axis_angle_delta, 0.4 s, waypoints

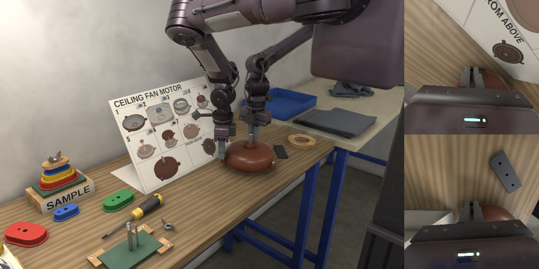R 442 -148 51, 1 0 -100, -99 -14 -1, 8. L 442 30 52, 0 0 -100, 62 -78 0, 8. Base. Camera -214 796 577, 64 -65 -41, -71 -70 1

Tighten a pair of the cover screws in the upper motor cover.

right position: 0.0 0.0 0.0; rotation: 0.03 0.05 -1.00 1.9; gripper: 2.3
left position: 0.0 0.0 0.0; rotation: 0.02 -0.07 -1.00 2.4; gripper: 2.3
base: 0.0 0.0 0.0
